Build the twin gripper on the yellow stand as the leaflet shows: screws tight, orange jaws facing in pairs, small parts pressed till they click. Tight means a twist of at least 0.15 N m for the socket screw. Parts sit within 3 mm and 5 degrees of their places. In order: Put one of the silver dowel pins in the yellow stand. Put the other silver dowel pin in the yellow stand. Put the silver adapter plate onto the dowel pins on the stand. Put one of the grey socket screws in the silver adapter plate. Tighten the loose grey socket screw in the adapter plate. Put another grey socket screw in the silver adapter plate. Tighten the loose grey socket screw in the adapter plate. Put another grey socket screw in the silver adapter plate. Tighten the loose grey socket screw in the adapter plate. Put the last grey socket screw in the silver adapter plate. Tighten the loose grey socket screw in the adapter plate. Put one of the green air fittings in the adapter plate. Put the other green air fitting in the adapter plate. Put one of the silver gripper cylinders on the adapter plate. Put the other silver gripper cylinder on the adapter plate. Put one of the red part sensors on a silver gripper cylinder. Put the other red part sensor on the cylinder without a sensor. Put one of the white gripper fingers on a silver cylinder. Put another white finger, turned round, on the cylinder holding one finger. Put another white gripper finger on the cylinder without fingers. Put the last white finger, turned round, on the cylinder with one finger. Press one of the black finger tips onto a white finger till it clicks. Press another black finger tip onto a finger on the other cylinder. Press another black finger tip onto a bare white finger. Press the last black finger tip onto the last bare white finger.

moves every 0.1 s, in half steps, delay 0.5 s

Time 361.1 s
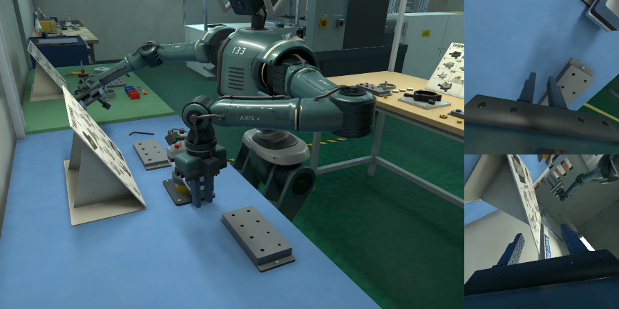C525 R376593566543500410578450537070e419560626 L483612429500600500575500566023e557553416

hold
hold
hold
hold
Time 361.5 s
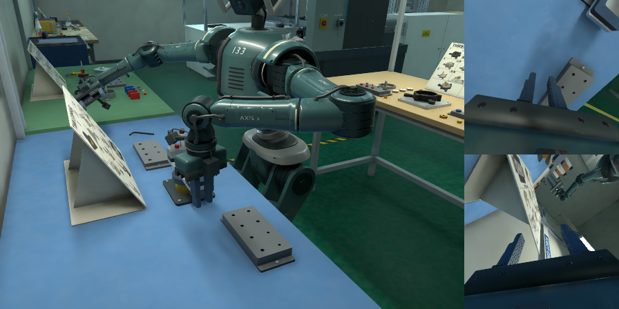C525 R376593566543500410578450537070e419560626 L483612429500600500575500566023e557553416

done
